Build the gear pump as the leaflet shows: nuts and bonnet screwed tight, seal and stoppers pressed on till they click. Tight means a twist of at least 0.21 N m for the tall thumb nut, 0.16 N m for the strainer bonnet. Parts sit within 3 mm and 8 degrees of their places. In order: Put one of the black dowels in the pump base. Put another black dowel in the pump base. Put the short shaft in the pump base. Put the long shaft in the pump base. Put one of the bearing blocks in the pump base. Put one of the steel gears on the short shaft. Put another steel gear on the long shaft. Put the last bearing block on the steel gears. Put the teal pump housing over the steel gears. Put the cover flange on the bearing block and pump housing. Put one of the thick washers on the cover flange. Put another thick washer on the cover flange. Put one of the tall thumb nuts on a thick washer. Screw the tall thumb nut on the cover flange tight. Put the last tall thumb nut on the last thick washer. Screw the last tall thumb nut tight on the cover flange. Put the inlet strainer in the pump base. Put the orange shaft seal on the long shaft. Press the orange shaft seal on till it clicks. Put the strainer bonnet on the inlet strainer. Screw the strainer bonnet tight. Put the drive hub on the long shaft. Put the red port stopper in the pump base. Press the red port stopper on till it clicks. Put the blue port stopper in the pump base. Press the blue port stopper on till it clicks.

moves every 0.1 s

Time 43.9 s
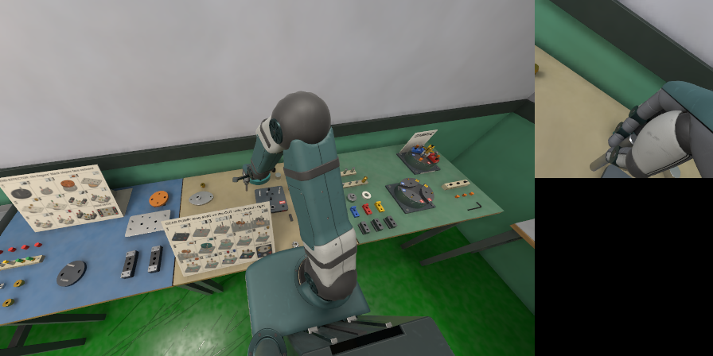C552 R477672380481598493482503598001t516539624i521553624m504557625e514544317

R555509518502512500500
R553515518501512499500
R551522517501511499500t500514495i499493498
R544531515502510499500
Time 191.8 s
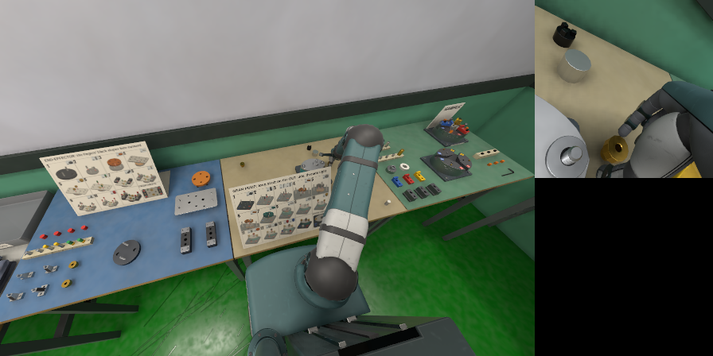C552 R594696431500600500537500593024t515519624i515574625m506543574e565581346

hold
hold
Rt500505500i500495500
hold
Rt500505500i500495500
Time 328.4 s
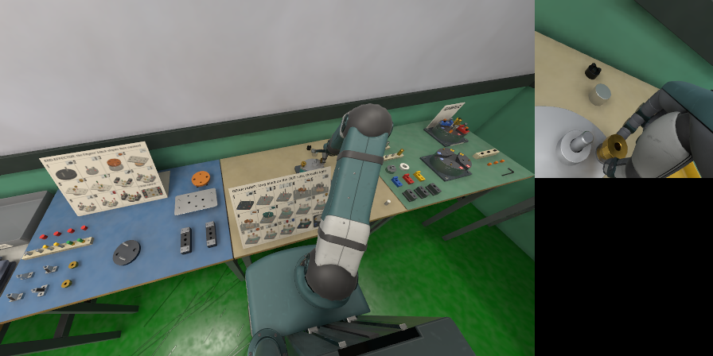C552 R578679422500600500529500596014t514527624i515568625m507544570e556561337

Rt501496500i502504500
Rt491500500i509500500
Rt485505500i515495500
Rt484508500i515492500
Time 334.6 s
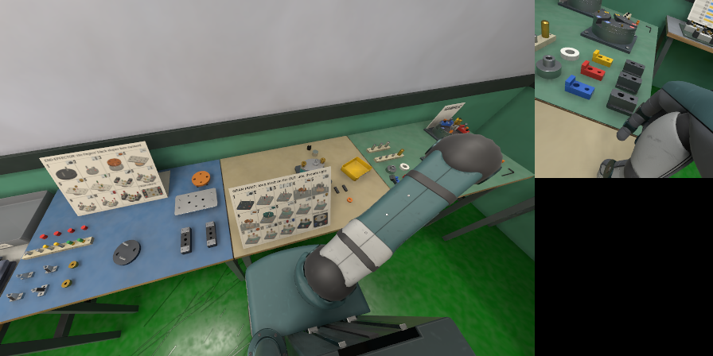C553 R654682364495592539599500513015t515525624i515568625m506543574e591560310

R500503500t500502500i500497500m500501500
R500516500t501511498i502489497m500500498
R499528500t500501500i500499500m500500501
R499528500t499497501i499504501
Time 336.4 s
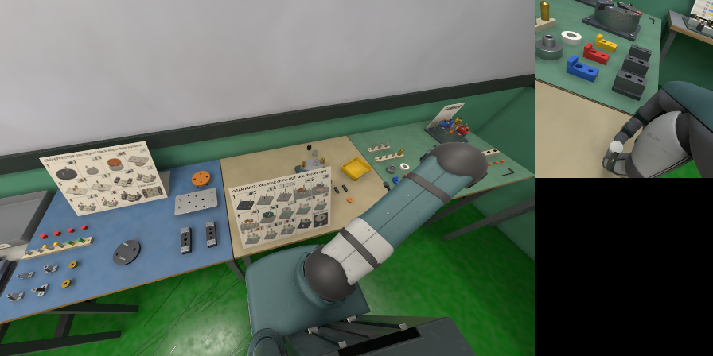C553 R654694364495592539599500513004t515533624i516560625m506543573e596568314

Ri501493498m500500497
Rm500500497
Rm500500497
Rm500500497
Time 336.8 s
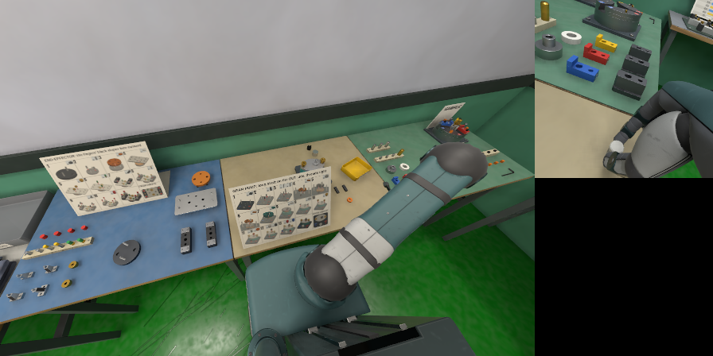C553 R654694364495592539599500513003t515533624i516560625m506544569e596568314

R500499500
R500496500m500500497
R500490499500500500500
R503478495500501500500m500500497
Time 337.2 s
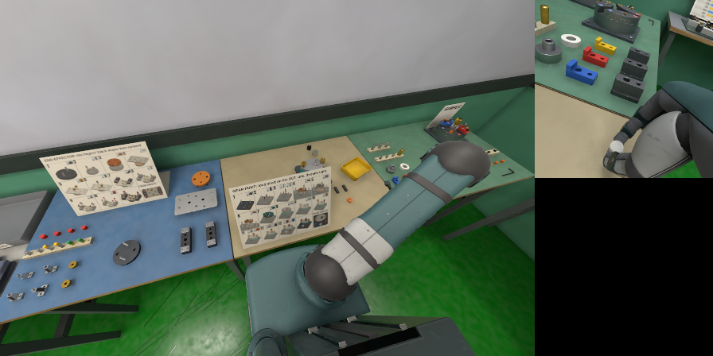C553 R654691364495592539599500513003t515533624i516560625m506544566e595567313

R506467490500502500500
R511461483500504500500m500501497
R515461478500505500500
R518463474500506500500
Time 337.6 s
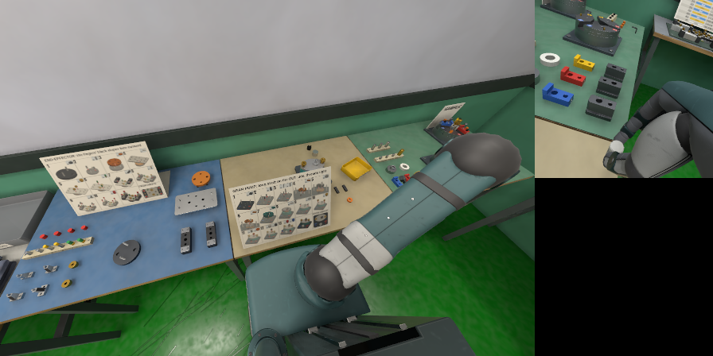C552 R659674356498592539600500506004t515533624i516560625m506545563e590556306

R519465471500507501500
R520467469500507501500
R520469469500507500500
R519474472500506500500
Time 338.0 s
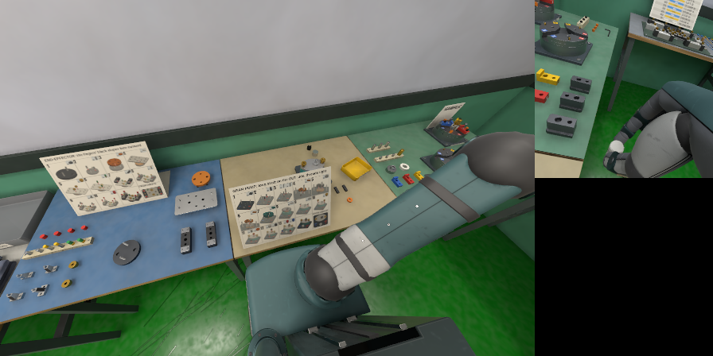C552 R668660343502592540600500495004t515533624i516560625m506545563e586548296

R515481478500505500500
R508490487
R503497495
hold
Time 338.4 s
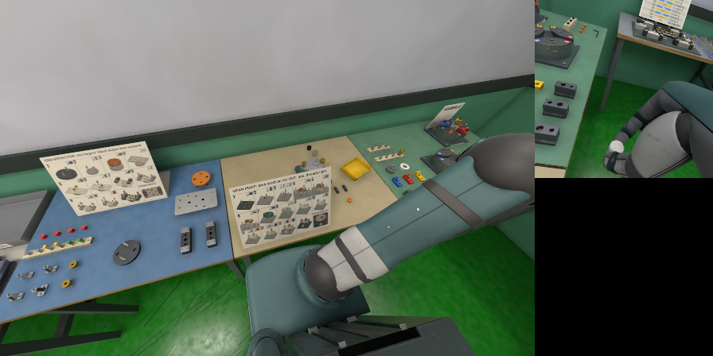C553 R671656339503592539600500492004t515533624i516560625m506545563e584546293

hold
R500500500500500500500
B500500504
B500500510
B500500517
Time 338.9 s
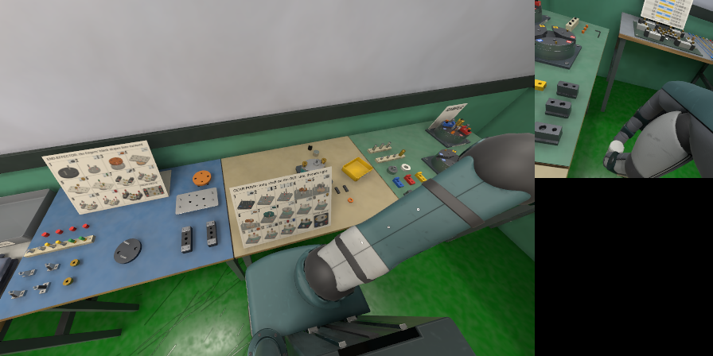C552 R671656339503592539600500492004t515533624i516560625m506545563e584546293

B500500524
B500500531
B500500538
B500500544
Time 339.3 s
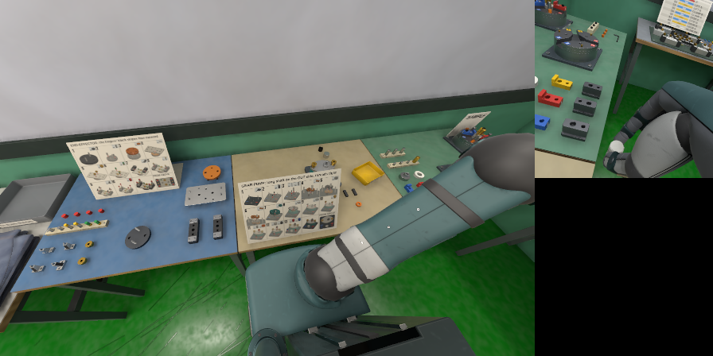C552 R671656339503592539600500492004t515533624i516560625m506545563e584546293

R499500501 B500500549
B500500555
B500500561
B500500565
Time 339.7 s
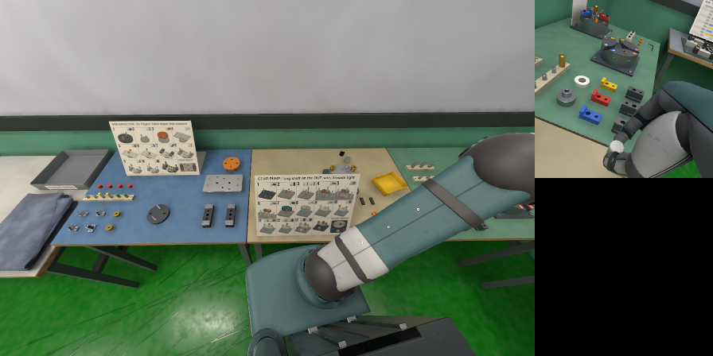C553 R671657339503592540600500492004t515533624i516560625m506545563e584546293

B500500568
B500500572
B500500576
B500500579
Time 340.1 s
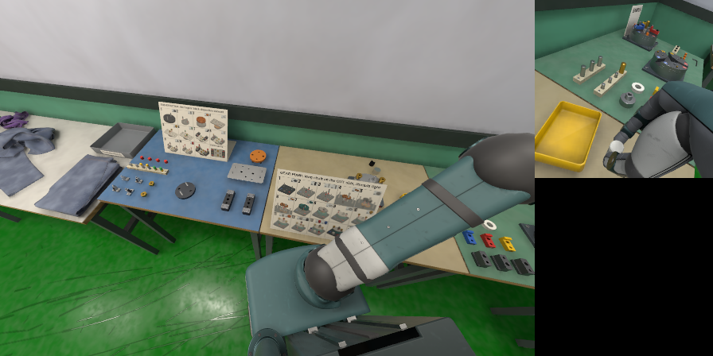C553 R671657339503592539600500492004t515533624i516560625m506545563e584546293

R499499501 B500500581
B500500582
B500500583
R500500500 B500500584
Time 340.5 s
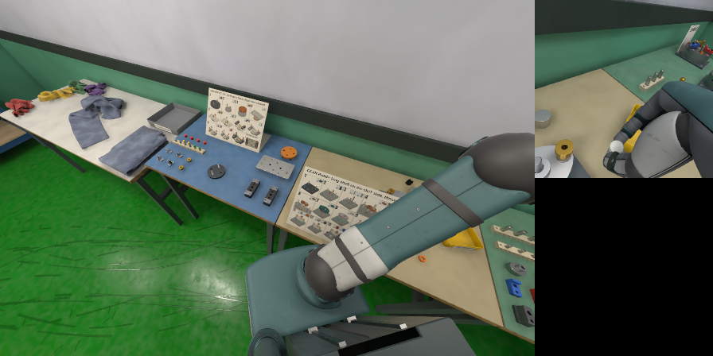C553 R670656339503592540600500492004t515533624i516560625m506545563e584546293

B500500584
B500500582
B500500580
B500500579
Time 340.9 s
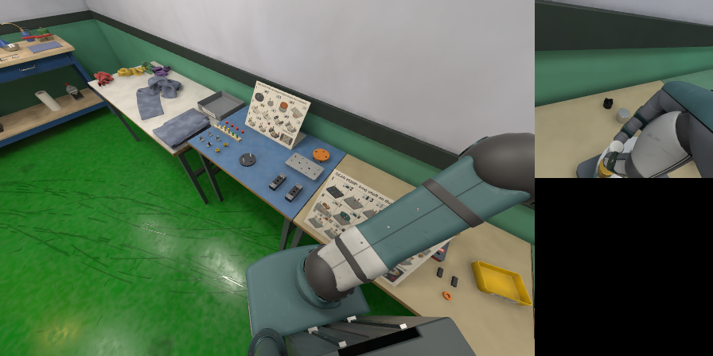C553 R671656339503592540600500492004t515533624i516560625m506545563e584546293

B500500576
B500500573
R500500500 B500500569
B500500565
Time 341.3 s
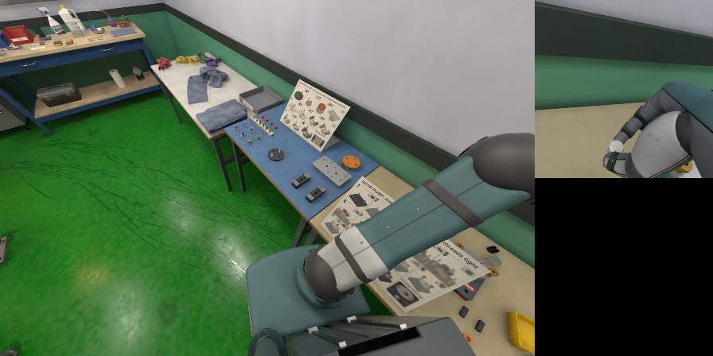C553 R671656339503592539600500492004t515533624i516560625m506545563e584546293

B500500559
B500500555
R500500500 B500500550
B500500544
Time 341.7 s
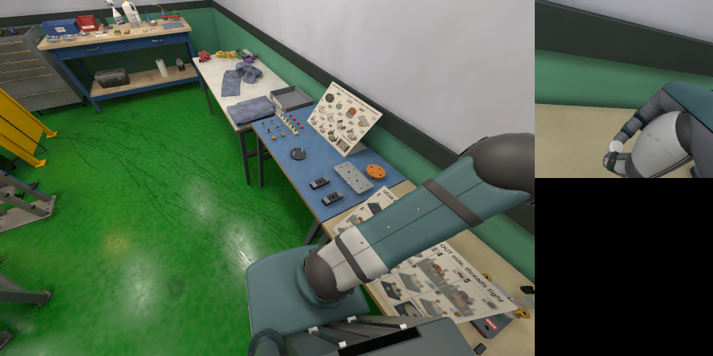C553 R671656339503592539600500492004t515533624i516560625m506545563e584546293

B500500537
R500500500 B500500530
B500500524
B500500517
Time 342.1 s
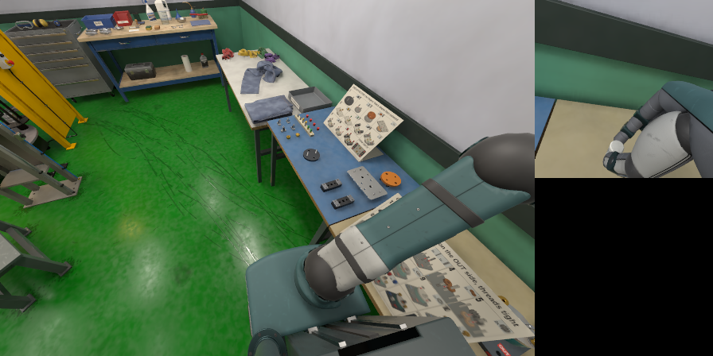C553 R671656339503592539600500492004t515533624i516560625m506545563e584546293

R501500499 B500500510
B499500503
B492500497
B482500493
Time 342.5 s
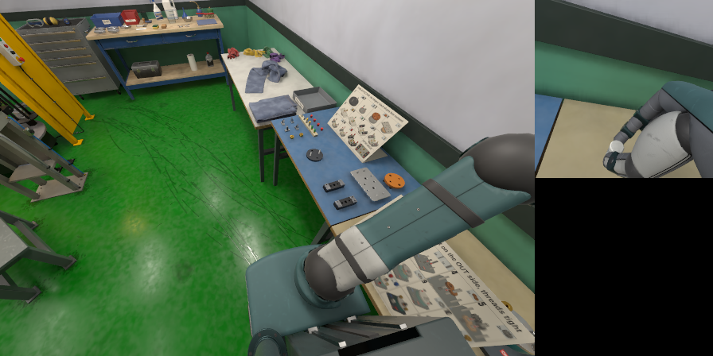C553 R671657338503592539600500492004t515533624i516560625m506545563e585546292

R500499498 B470500489
B460501485
B452501482
B445501481
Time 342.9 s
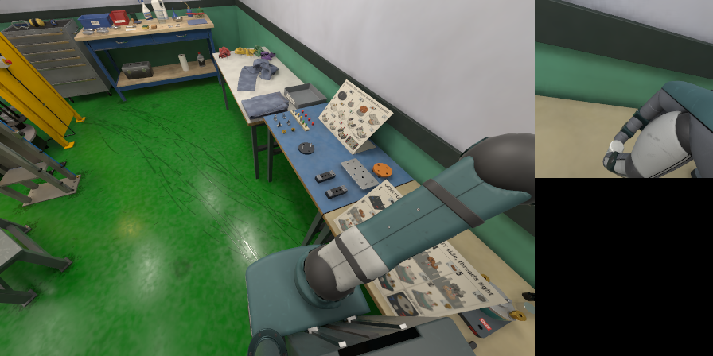C553 R671657338503592539600500492004t515533624i516560625m506545563e584546292

B438501480
B435501478
B434501477
R500500500 B435502477
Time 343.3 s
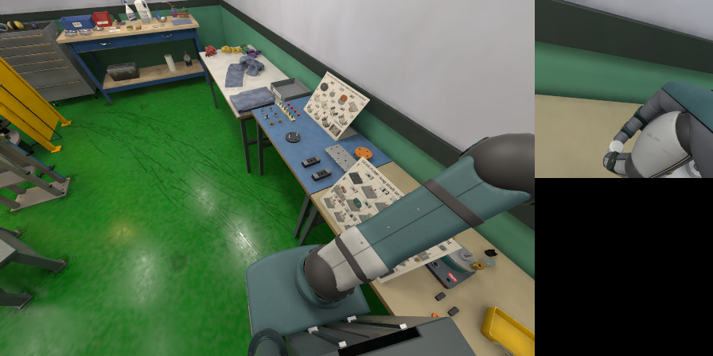C552 R671656339503592539600500492004t515533624i516560625m506545563e584546293

B438501478
B444501481
R499500501 B451501483
R499500502 B459501486
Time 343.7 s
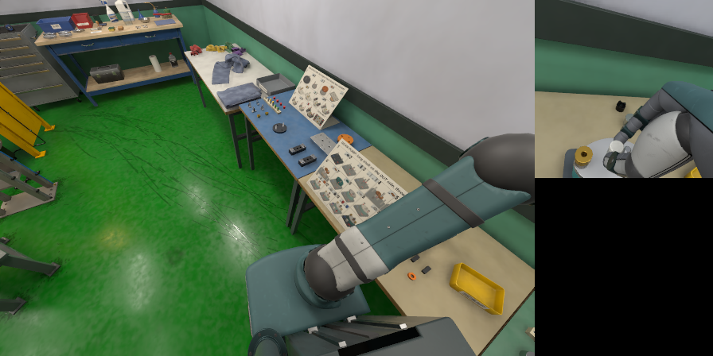C552 R671656339503592539600500492004t515533624i516560625m506545563e584546293

B469501490
B480500494
hold
hold
